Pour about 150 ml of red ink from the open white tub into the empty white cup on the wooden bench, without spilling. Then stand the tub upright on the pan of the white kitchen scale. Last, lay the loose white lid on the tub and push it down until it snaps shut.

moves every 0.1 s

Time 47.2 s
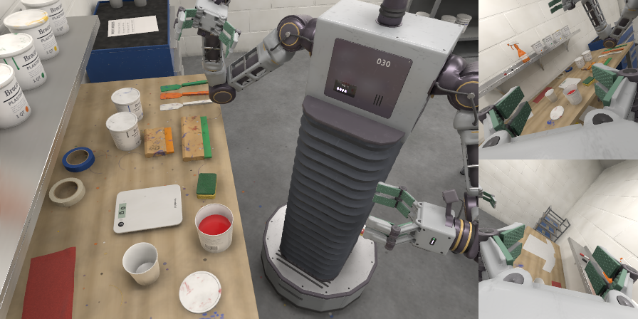C546 R481589431497507400408461500112e485680521 L569641350411507545546522586112e675694387

R501499501 L501499501
R500501499500499499500
R499505497501498498500
R498513493502496497500
R496522488503493495500
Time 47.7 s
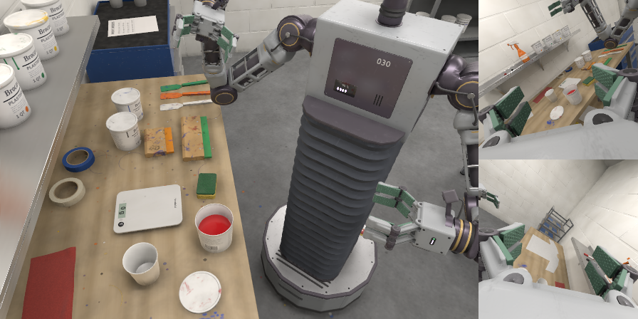C546 R480594428502509400407464495112e486681520 L569642350411507545546522586112e675694387

R494533484504491494500
R493542483505491493500
R493548484505491494500
R494551486504492494500
R495553488504493494500e527519502
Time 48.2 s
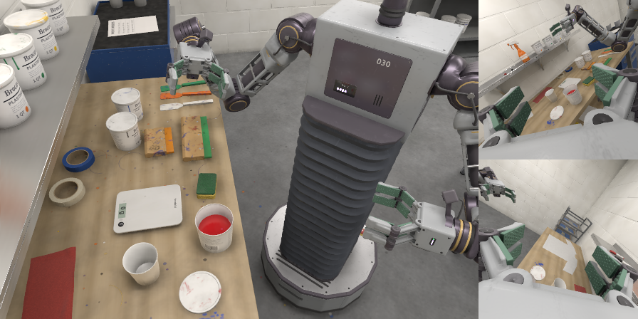C546 R476618419520515403406476477112e497690521 L569642350411507545546522586112e675694387

R496553489504493495500e526516501
R496553489503494496500e523513503
R496553489503494496500e521511504
R496553491503495496500e518509503
R496553492503495496500e516507503
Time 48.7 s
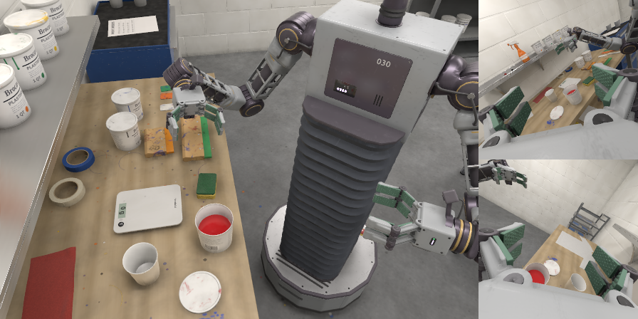C546 R474647413532518407408485465112e510698523 L569642350411507545546522586112e675694387

R496553492503495497500e514506502
R496554492503495497500e512505500 L501498501
R496554493503496497500e510504499
R497554493503496497500e508504498
R497553493503496497500e506503496
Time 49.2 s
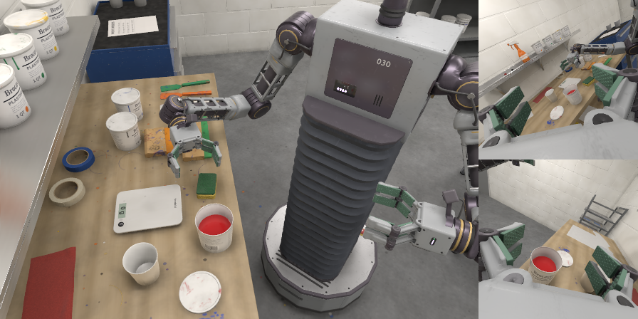C546 R472676408542519411411492456112e517701523 L569641350411507545546522586112e675694387

R497553494503497497500e504502495
R497554494503497498500e503502494
R497554495502497498500e500502492
R497549496502497498500e498502490
R497543496502497498500e497501490
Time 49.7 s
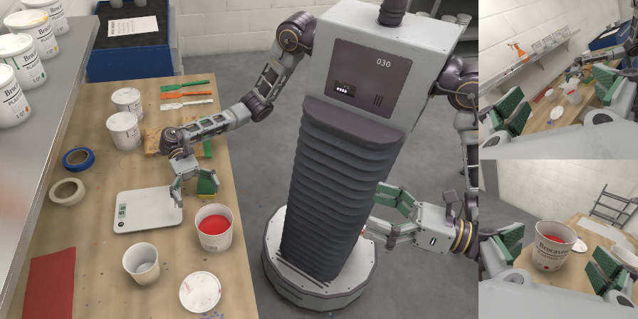C546 R470704405549520415414498450112e519702520 L569642350411507545546522586112e675694387

R498532497502498499500e497500491
R499522498
R500510500501500500500
R501503501
hold
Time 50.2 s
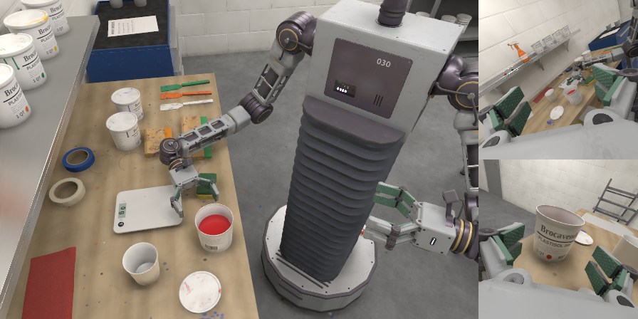C546 R470712404551520416414500448112e518702517 L569641350411507545546522586112e675694387

hold
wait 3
R501497501
R501496501
hold
R500498501
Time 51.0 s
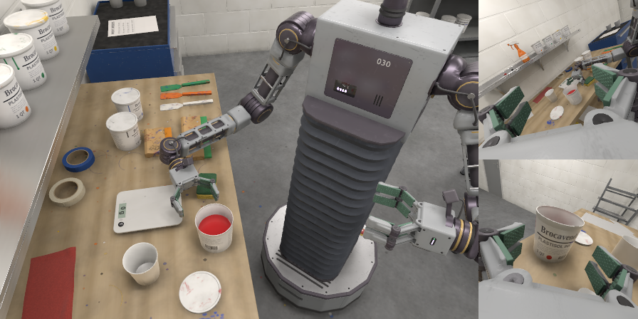C546 R470712404550521416414500448112e518702518 L569641350411507545546522586112e675694387

hold
R501499500
R503501498
R506504495
R510508490
R513512485
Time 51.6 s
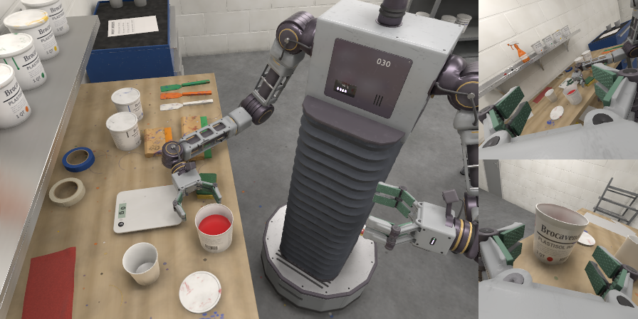C546 R473714400551520416414500448112e519703517 L569641350411507545546522586112e675694387

R516514481
R517513479
R517510480501499500500
R514506482e504502486
R512503483
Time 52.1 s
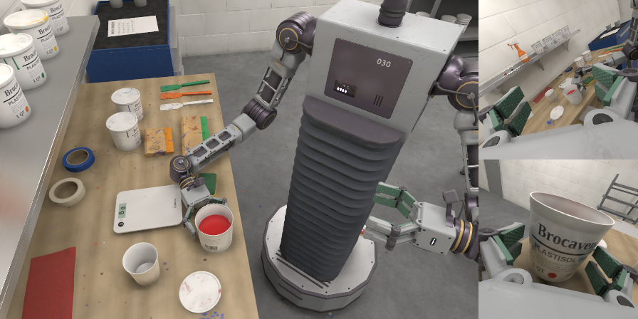C546 R481720389552521417415500447112e522704511 L569641349411507545546522586112e675694387

R512501484
R510500486
R508499489
R505498493
R503499496
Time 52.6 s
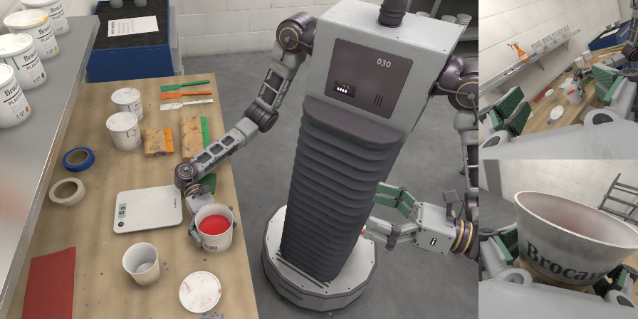C546 R485721383551521417415500447112e523704507 L569641349411507545546522586112e675694387

hold
hold
R500498501500501500488
hold
hold
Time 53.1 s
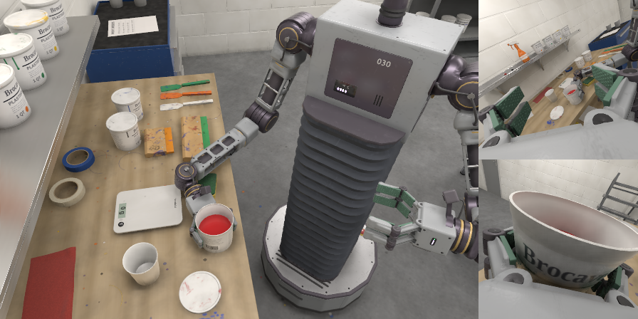C546 R485721383551521416414500448104e523705506 L569641350411507545546522586112e675694387

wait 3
R501495501
R501490501
R499481501
R497474500500502500500
R492473499503506500500e498500500
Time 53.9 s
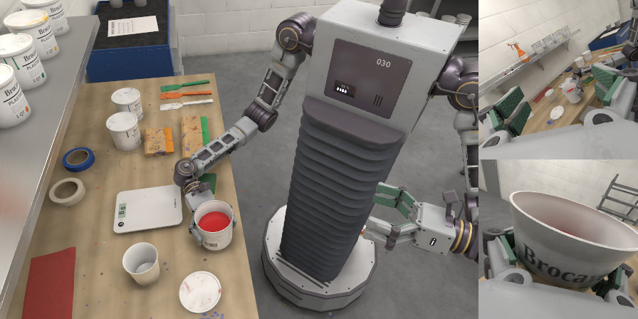C546 R484715382550522416414501449104e522704508 L569641349411507545546522586112e675694387

R487476498505509499500
R482480496506512498500
R478485495508515498500
R477488495509516498500
R476488496509517497500e497499496
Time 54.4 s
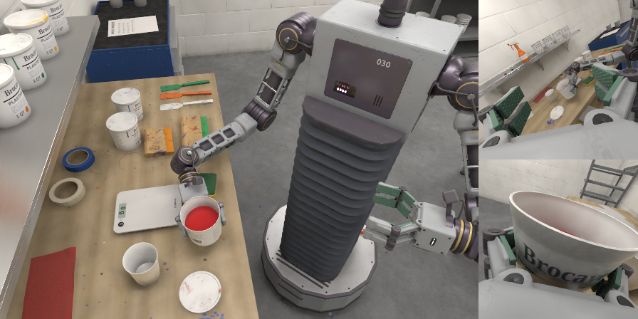C546 R474707380530532410405509471104e521704509 L569641349411507545546522586112e675694387

R476488496509517497500
R476488495509517498500
R477489495510516498500
R476489496510516498500
R476488496509517498500e494497482
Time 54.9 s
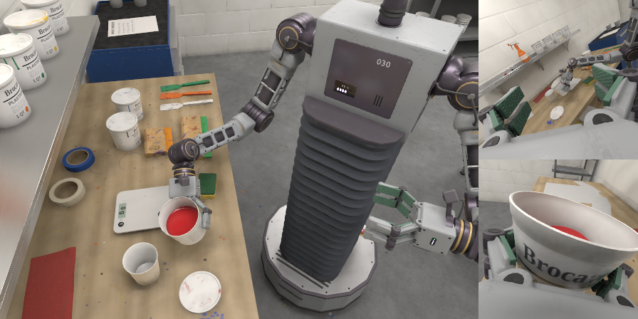C546 R461703377505548412401517504104e518703505 L569641349411507545546522586112e675694387

R477488496509517498500
R480489496508515498500
R482490497507513498500
R487493499505509498500
R492495500504506499500
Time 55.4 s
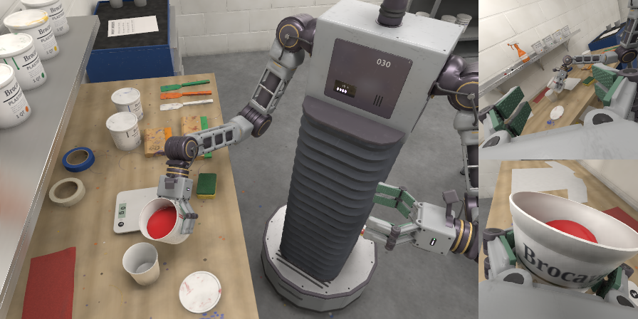C546 R450699375485559421407518531104e515701497 L569642349411507545546522586112e675694387

R497496501
hold
hold
hold
hold
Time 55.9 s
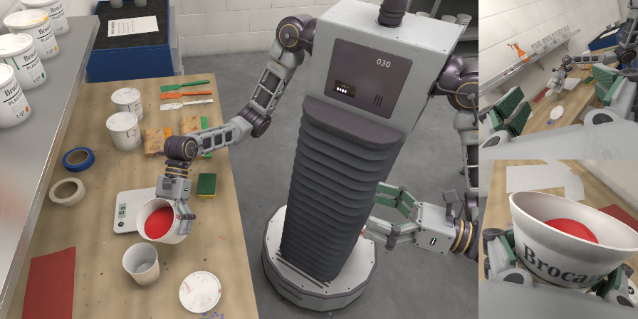C546 R449699375484561422408518534104e515701496 L569641350411507545546522586112e675694387

hold
R502497502
hold
hold
R501497501
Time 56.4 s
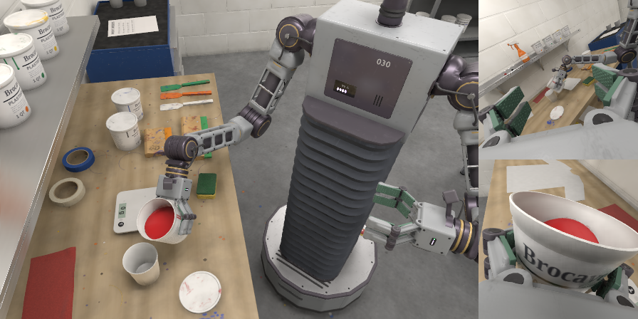C546 R450699375484561422408518534104e515701496 L569642349411507545546522586112e675694387

hold
hold
R500497501501500500500
R498496500503500498500
R495495498506500495500
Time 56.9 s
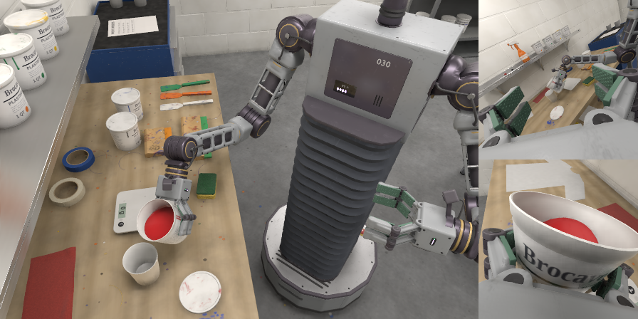C546 R449699374484562423408518534104e514701495 L569641349411507545546522586112e675694387

R494492496510500492500
R494491495513500490500
R495491496514501489500
R497493498513501489500
R500495500510500491500e479482485
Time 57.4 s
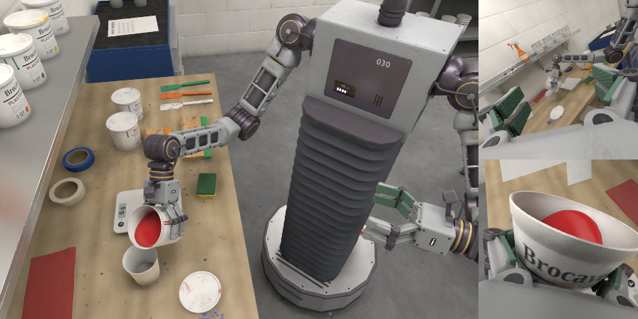C546 R446697371497579439412527539104e503692483 L569642349411507545546522586112e675694387

R500496502507500494500e482486493
R499497503504500497500e489491496
R500496502502500499500
R500496501501500499500
R501496501501500499500
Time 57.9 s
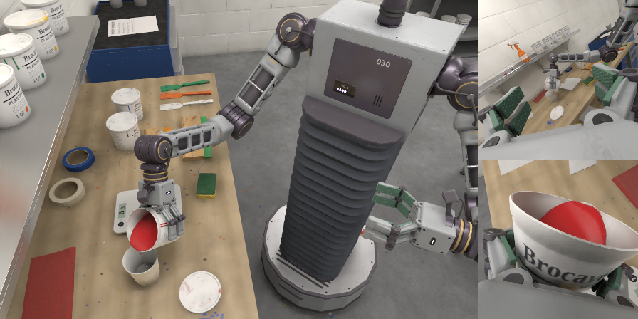C546 R446697372502584445414529541104e498688481 L569641350411507545546522586112e675694387

R501496501501500499500
hold
R500496501501500499500
R501497502
R501497502501500500500
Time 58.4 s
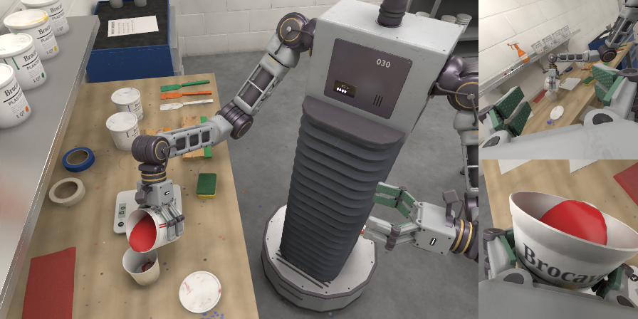C546 R446697371504585447414530542104e497687480 L569641349411507545546522586112e675694387

R501497502501500500500
R500496501501500499500
R500495501501500499500
hold
R501496502501500499500
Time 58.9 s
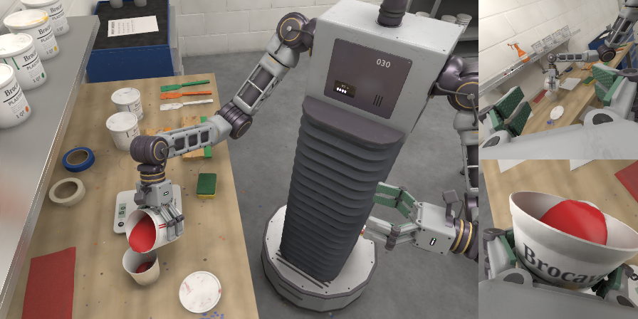C546 R446696371505586448415530542104e496687479 L569642349411507545546522586112e675694387

hold
R501497502501500499500
hold
R501496501501500499500
R501496501
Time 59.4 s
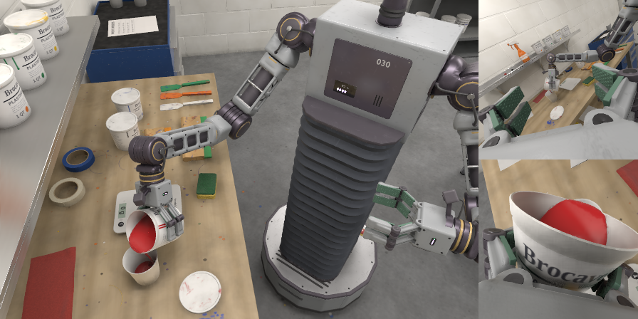C546 R446697371506586450415531543104e496686478 L569641349411507545546522586112e675694387

R501496502501500500500e493495500
R501497502501500499500e490494503
R500496502501500499500e491493502
R500497502501500499500e494494499
hold
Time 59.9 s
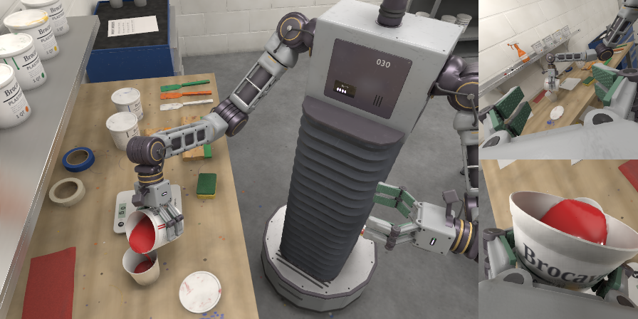C546 R446696371508587452416531544104e492684479 L569641350411507545546522586112e675694387

R501498501501500499500
hold
hold
hold
hold
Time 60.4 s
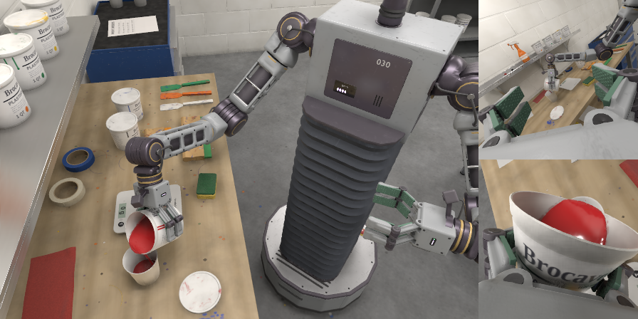C546 R446697371509588453416532544104e492683479 L569642349411507545546522586112e675694387

hold
hold
R501497501501500500500
R501497501501500499500
R501497501501500499500
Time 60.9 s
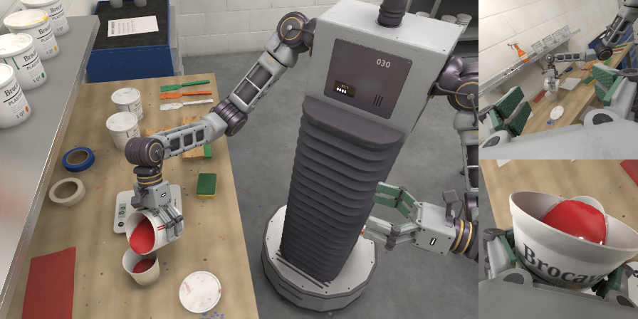C546 R446697371509588454416532544104e492683478 L569641350411507545546522586112e675694387

R500497502501500499500
hold
R501497502501500499500
R501497502501500499500
R501496501501500499500
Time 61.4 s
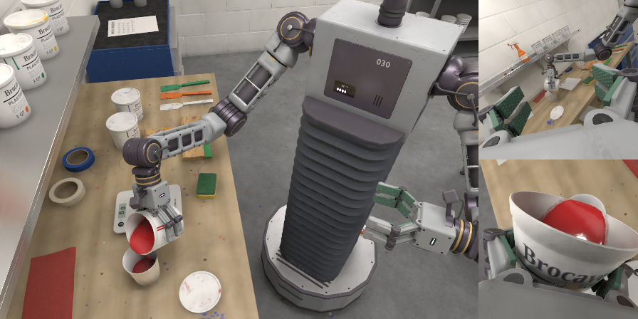C546 R446697371511589455417533545104e491682477 L569641350411507545546522586112e675694387

R500496501501500499500
R501497501502500499500
R501497502
hold
R500496502500500500500
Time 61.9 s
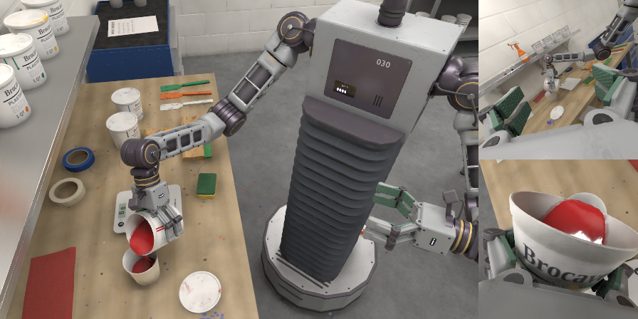C546 R446697371512590457417533545104e491681476 L569642349411507545546522586112e675694387

hold
hold
hold
R501497501500500500500
hold
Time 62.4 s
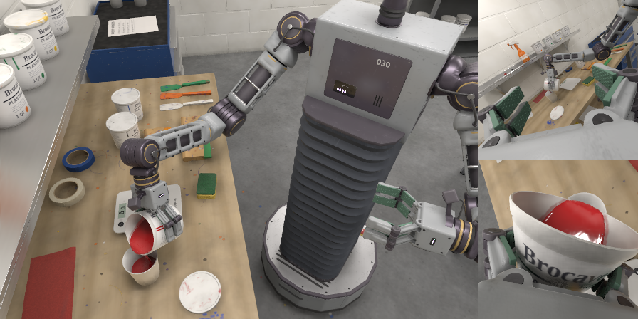C546 R446697371512590458417533546104e491681476 L569642349411507545546522586112e675694387

hold
hold
R501497501499500501500
R501497501496500504500
R501498501492500507500
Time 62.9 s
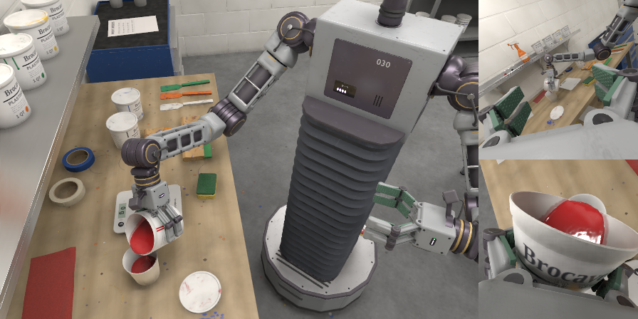C546 R446697371510589456417532545104e491682477 L569642349411507545546522586112e675694387

R501498502488500509500
R501497502488500509500
R502497502491500508500
R502497502494499505500
R501497502497500503500
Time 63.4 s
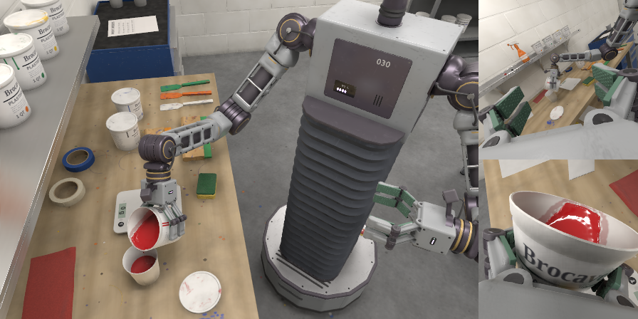C546 R447697372499581441412527539104e495689487 L569641350411507545546522586112e675694387

R500496501498500501500
Re503501496
hold
hold
hold
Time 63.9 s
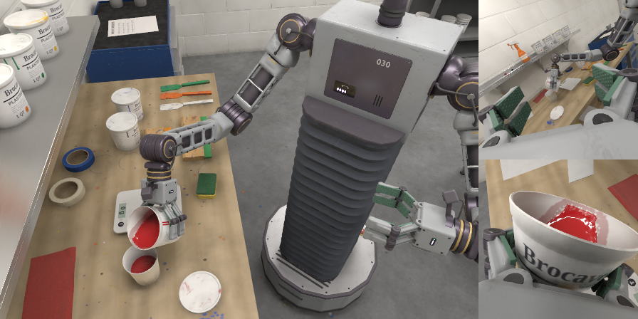C546 R446697371498580440412527539104e497690487 L569642349411507545546522586112e675694387

hold
hold
hold
R501498502499500502500
R502498502497500503500
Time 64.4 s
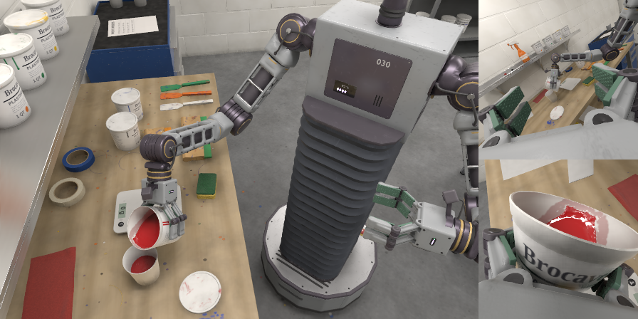C546 R446697371497579439412527539104e497690487 L569642349411507545546522586112e675694387

R503499504494500505500
R504500505492500507500
R504502507490501509500
R503502510488501511500
R499503516487502512500
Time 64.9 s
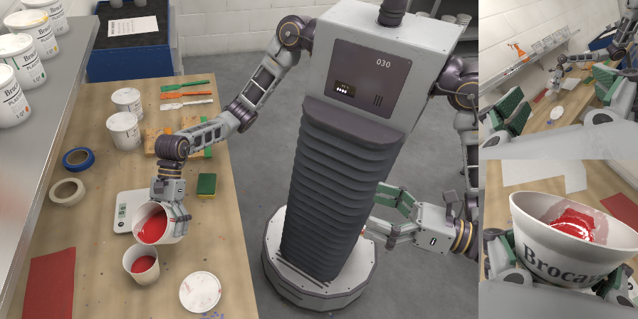C546 R447698374486568428409520536104e503696498 L569641349411507545546522586112e675694387

R494504522488504512500
R487504530489507511500e525512532
R482503535489508511500
R478504538490509511500
R477505540490510512500
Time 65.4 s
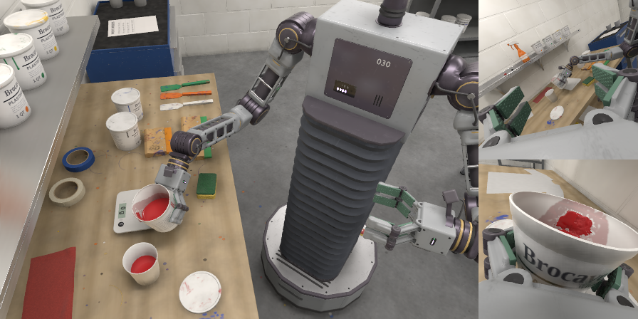C546 R440702389465547419411509544104e516701516 L569641350411507545546522586112e675694387

R477505541490511512500
R477505540490511511500
R480506535491509510500
R483509530493508509500
R488512521495506506500
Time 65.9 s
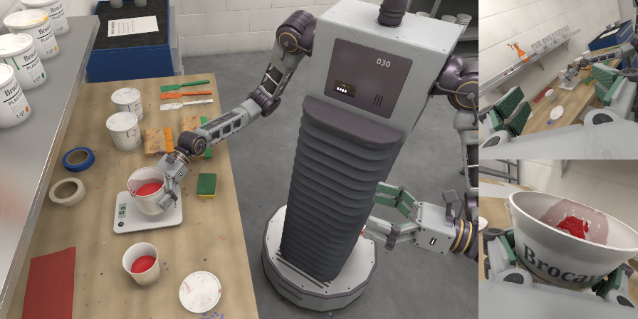C546 R428707409443525421419500558104e528702529 L569641350411507545546522586112e675694387

R493515514497504503500
R497515507499502502500
R500514503
R501511501500500500500
R501506501
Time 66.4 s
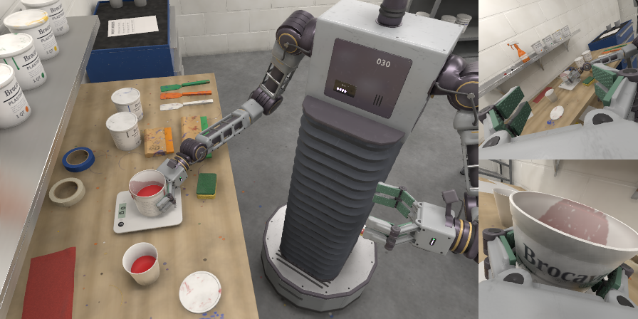C546 R426715412440521423421499561104e529702531 L569641350411507545546522586112e675694387

R501503501
R501500501
hold
hold
hold
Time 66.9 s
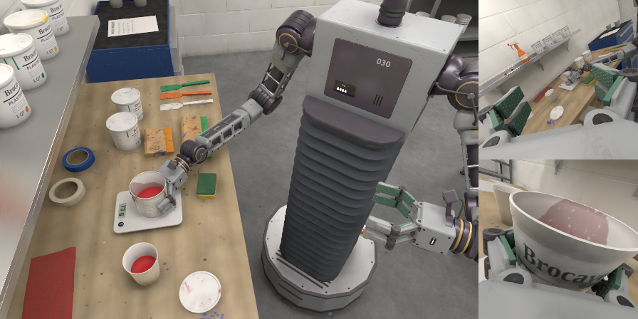C546 R426717412440521423421500561104e529702531 L569641350411507545546522586112e675694387

hold
hold
hold
R501498501500500500510
hold
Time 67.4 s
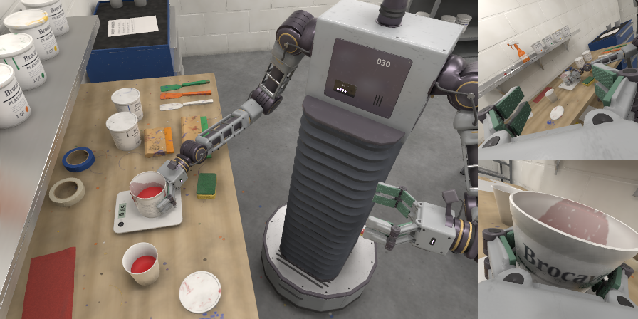C546 R426717412440521423421500561104e529702531 L569641350411507545546522586112e675694387

hold
hold
hold
hold
hold
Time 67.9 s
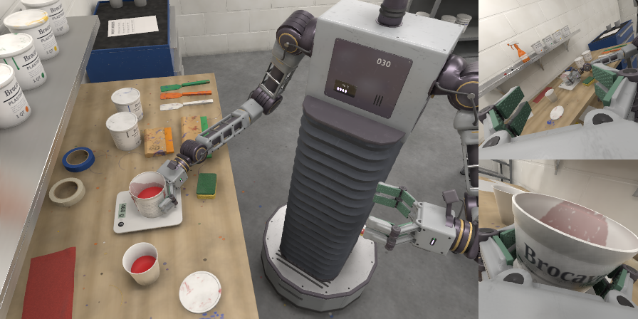C546 R426717412440521423421500561112e529702531 L569641350411507545546522586112e675694387

hold
R502499503
R505499506
R509497511
R513496516
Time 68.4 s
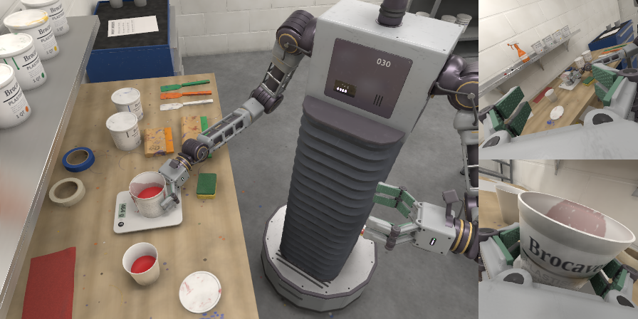C546 R428717414440521423421500561112e531702534 L569641350411507545546522586112e675694387

R518494522
R522490525
R527485522501498500500
R532481515503496500500e515490524
R536477505506494499500e511492517
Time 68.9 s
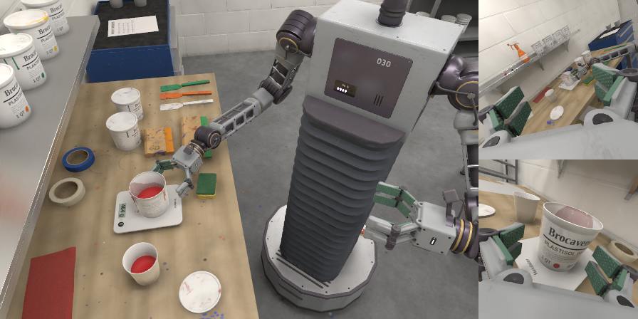C546 R440711425442523422420498559112e541698546 L569641350411507545546522586112e675694387

R540475495509492498500e507495510
R542474485511490498500e499499502
R542475478512489498500e489501496
R540477473513488498500e478504490
R538479470514487498500
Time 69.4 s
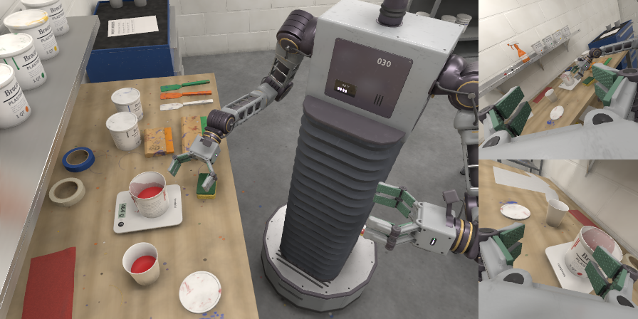C546 R461699418456540420411491544112e540697547 L569641350411507545546522586112e675693387

R534484468514487498500
R530487467514487498500
R527490465514487498500
R522493465513488498500
R517496465513489497500e468503449
